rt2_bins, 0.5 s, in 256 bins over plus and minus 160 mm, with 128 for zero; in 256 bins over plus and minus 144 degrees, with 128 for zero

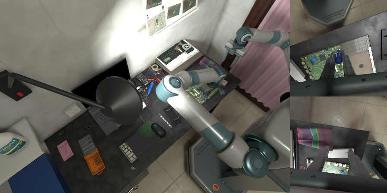R 497 -347 147, 0 0 -100, -100 1 0, 60. L 429 -31 116, 0 1 -100, 20 98 1, 19. Base. Camera 252 577 1131, 39 -27 -88, -65 -76 -5

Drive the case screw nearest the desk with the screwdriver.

0 128 128 128 128 128 128 135 129 129 128 128 128 80 255 128 128 128
